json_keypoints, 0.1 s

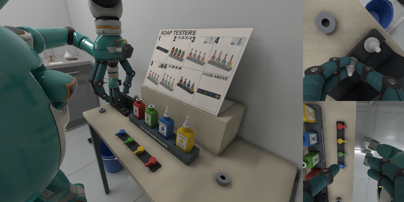R 294 -122 275, -1 0 -100, -96 -29 1, 49, tips 0 -33 145, 12 32 147, -12 32 146. L 389 285 52, 0 -1 -100, 61 79 0, 6, tips 0 11 146, 12 -12 147, -12 -12 147. Base. Camera 205 -490 427, 43 78 -44, 87 -48 0
{"right": {"points": [295.2, -121.6, 395.2, 327.3, -111.6, 275.0, 261.6, -131.5, 275.4], "thumb": [0.0, -33.5, 145.5], "index": [11.5, 32.5, 146.7], "middle": [-11.5, 32.2, 146.4]}, "left": {"points": [388.7, 285.9, 172.4, 396.5, 295.5, 52.3, 380.8, 275.1, 52.4], "thumb": [0.0, 10.8, 146.1], "index": [11.5, -12.3, 146.7], "middle": [-11.5, -11.8, 146.7]}, "base": [0.0, 0.0, 0.000]}

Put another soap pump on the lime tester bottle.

{"right": {"points": [295.4, -121.5, 395.4, 327.6, -111.4, 275.2, 261.7, -131.3, 275.6], "thumb": [0.0, -33.0, 145.5], "index": [11.5, 32.0, 146.7], "middle": [-11.5, 32.5, 146.4]}, "left": {"points": [388.7, 285.9, 175.4, 395.2, 293.8, 55.4, 382.1, 276.8, 55.4], "thumb": [0.0, 9.9, 146.0], "index": [11.5, -11.5, 146.6], "middle": [-11.5, -6.3, 146.7]}, "base": [0.1, 0.0, 0.000]}
